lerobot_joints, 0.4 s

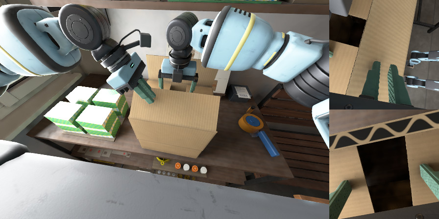R joints 121 7 -90 78 97 -92 72, 512 17 286, 5 0 -100, -2 -100 0, 110. L joints 115 48 -76 120 111 -73 -17, 401 94 342, -1 -53 -85, -100 1 0, 14. Torso joints 454. Base. Head 9 50. Camera 160 12 585, 63 10 -77, 15 -99 0
{"right_j1.pos": 120.7, "right_j2.pos": 7.4, "right_j3.pos": -89.6, "right_j4.pos": 78.5, "right_j5.pos": 96.6, "right_j6.pos": -92.4, "right_j7.pos": 72.2, "right_grip.pos": 100, "left_j1.pos": 115.4, "left_j2.pos": 47.9, "left_j3.pos": -75.5, "left_j4.pos": 119.6, "left_j5.pos": 111.2, "left_j6.pos": -73.4, "left_j7.pos": -17.3, "left_grip.pos": 13, "t1.pos": 454.3, "forward.pos": 0.0, "left.pos": 0.0, "turn_left.pos": 0.0, "pan.pos": 8.7, "tilt.pos": 50.4}

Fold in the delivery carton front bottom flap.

{"right_j1.pos": 120.5, "right_j2.pos": 7.4, "right_j3.pos": -89.8, "right_j4.pos": 78.5, "right_j5.pos": 96.5, "right_j6.pos": -92.3, "right_j7.pos": 71.9, "right_grip.pos": 100, "left_j1.pos": 110.2, "left_j2.pos": 48.3, "left_j3.pos": -79.3, "left_j4.pos": 120.0, "left_j5.pos": 105.4, "left_j6.pos": -68.7, "left_j7.pos": -19.6, "left_grip.pos": 13, "t1.pos": 454.8, "forward.pos": 0.0, "left.pos": 0.0, "turn_left.pos": 0.0, "pan.pos": 8.6, "tilt.pos": 50.4}
